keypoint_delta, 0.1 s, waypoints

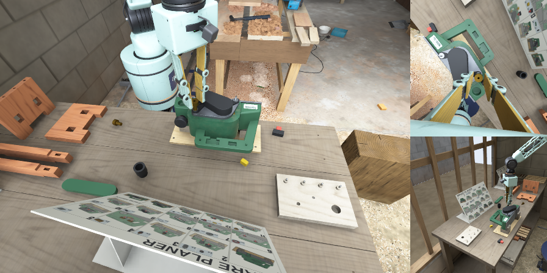R -48 372 461, 0 100 0, -79 0 -61, 33. Camera 582, -3 77 64, 100 4 0

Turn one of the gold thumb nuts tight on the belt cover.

R499501500485500514516500487
